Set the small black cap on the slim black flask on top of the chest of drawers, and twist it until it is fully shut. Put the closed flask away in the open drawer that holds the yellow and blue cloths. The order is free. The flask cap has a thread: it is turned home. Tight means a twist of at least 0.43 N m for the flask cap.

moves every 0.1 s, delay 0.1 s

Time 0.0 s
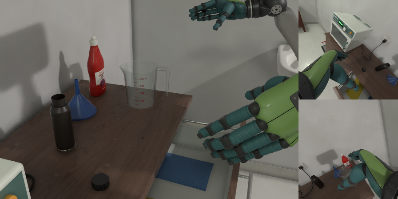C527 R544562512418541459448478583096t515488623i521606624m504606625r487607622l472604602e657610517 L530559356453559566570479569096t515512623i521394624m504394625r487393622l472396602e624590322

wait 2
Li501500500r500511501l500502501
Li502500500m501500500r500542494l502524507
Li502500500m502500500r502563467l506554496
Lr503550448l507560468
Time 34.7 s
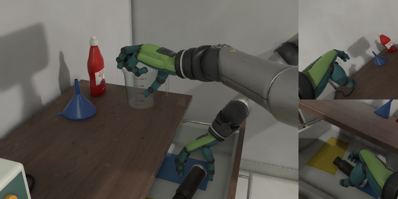C527 R536659445497594467404507529074t515502624i521591625m504591625r487592622l473591608e618593517 L491576429442575530564565459074t515498624i524409625m506409625r490460566l479461560e557540322

R509449501502499503500e497487520
R509450506504499507500e499488519
R508454510506498511500
R506460514508498514500
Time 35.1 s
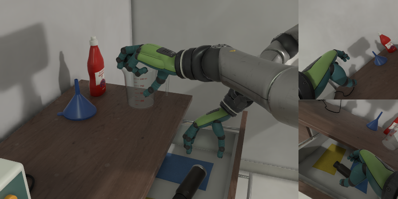C527 R539639445491595470404500528074t515502624i521591625m504591625r487592622l473591608e618589523 L491576429442575530564565459074t515498624i524409625m506409625r490460566l479461560e557540322

R505464516509498515500
R506466516509498515500e505491518
R505468515509498515500e504490517
R504470514508498514500e504491515
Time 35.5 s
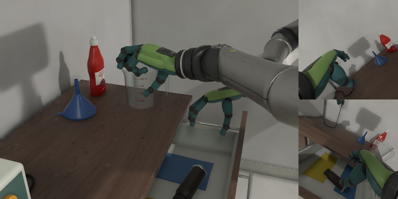C527 R542623452471594482406476524074t515502624i521591625m504591625r487592622l473591608e620586531 L491576429442575530564565459074t515498624i524409625m506409625r490460566l479461560e557540322

R504477511506499511500
R503484508505499508500
R501492504
R500497501501500501500
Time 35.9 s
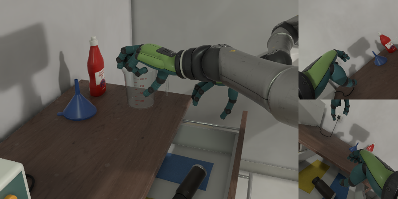C527 R543612458456589491411458518074t515502624i521591625m504591625r487592622l473591608e622583536 L491576429442575530564565459074t515498624i524409625m506409625r490460566l479461560e557540322

hold
hold
hold
hold
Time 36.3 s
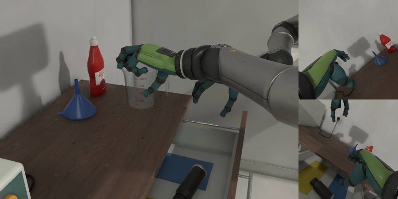C527 R543611458455589491412457518074t515502624i521591625m504591625r487592622l473591608e622583536 L491576429442575530564565459074t515498624i524409625m506409625r490460566l479461560e557540322

hold
hold
hold
hold
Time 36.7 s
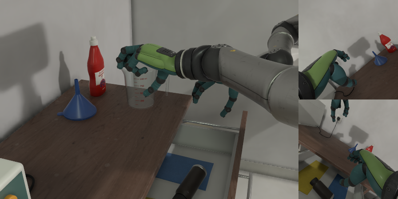C527 R543611458455589491412457518074t515502624i521591625m504591625r487592622l473591608e622583536 L491576429442575530564565459074t515498624i524409625m506409625r490460566l479461560e557540322

done
